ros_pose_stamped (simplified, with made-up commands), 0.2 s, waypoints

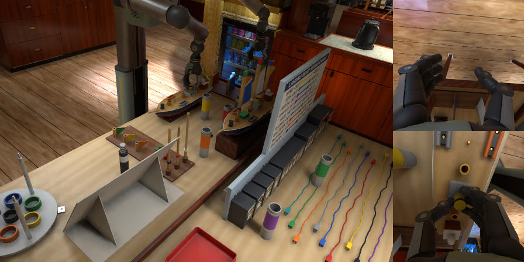R 372 -48 947, -5 -7 -100, -99 -13 6, 17, tips 0 -16 144, 23 11 145, 0 18 147, -23 11 145. L 536 539 974, -1 5 -100, 99 -12 -1, 63, tips 0 41 145, 23 -40 146, 0 -40 147, -23 -39 146. Base. Camera 1154 -1395 1726, -39 72 -57, 85 52 7
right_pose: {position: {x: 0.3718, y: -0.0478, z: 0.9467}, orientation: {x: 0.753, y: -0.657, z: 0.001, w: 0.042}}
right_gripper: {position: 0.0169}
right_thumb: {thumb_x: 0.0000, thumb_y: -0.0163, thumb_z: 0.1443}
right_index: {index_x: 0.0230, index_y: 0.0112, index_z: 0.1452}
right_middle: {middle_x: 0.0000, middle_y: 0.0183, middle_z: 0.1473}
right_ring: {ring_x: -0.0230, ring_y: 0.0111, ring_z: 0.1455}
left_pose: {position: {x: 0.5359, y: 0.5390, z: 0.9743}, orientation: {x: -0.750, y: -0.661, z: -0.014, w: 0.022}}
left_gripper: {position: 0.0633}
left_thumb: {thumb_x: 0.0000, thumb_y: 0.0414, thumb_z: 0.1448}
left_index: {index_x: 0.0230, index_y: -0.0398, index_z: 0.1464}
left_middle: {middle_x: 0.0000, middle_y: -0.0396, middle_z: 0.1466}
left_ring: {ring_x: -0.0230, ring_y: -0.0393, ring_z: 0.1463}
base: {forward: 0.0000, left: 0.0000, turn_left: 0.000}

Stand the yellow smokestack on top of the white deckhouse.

right_pose: {position: {x: 0.3718, y: -0.0486, z: 0.9455}, orientation: {x: 0.753, y: -0.657, z: 0.002, w: 0.043}}
right_gripper: {position: 0.0020}
right_thumb: {thumb_x: 0.0000, thumb_y: -0.0153, thumb_z: 0.1443}
right_index: {index_x: 0.0230, index_y: 0.0111, index_z: 0.1452}
right_middle: {middle_x: 0.0000, middle_y: 0.0153, middle_z: 0.1463}
right_ring: {ring_x: -0.0230, ring_y: 0.0110, ring_z: 0.1455}
left_pose: {position: {x: 0.5360, y: 0.5392, z: 0.9739}, orientation: {x: -0.750, y: -0.661, z: -0.014, w: 0.023}}
left_gripper: {position: 0.0635}
left_thumb: {thumb_x: 0.0000, thumb_y: 0.0419, thumb_z: 0.1448}
left_index: {index_x: 0.0230, index_y: -0.0397, index_z: 0.1464}
left_middle: {middle_x: 0.0000, middle_y: -0.0400, middle_z: 0.1466}
left_ring: {ring_x: -0.0230, ring_y: -0.0396, ring_z: 0.1463}
base: {forward: -0.0001, left: -0.0002, turn_left: 0.000}
